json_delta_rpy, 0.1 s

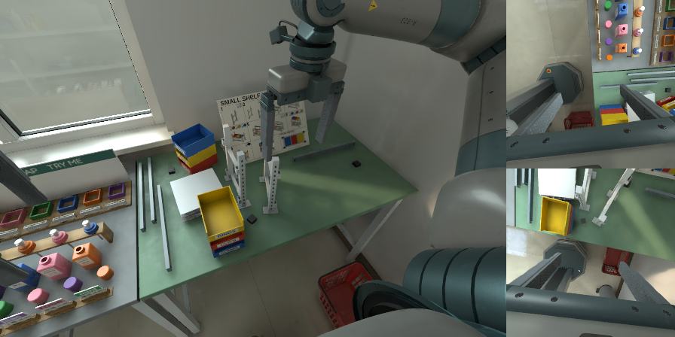R 422 -280 407, 0 0 -100, -1 -100 0, 128. L 423 201 408, 0 0 -100, 100 -1 0, 128. Base. Head -26 45. Camera 128 -36 703, 64 -31 -71, -44 -90 0

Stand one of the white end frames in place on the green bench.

{"right": {"position": {"x": 3.6, "y": -1.1, "z": -1.5}, "rotation": {"roll": 0.0, "pitch": 0.0, "yaw": -0.5}}}
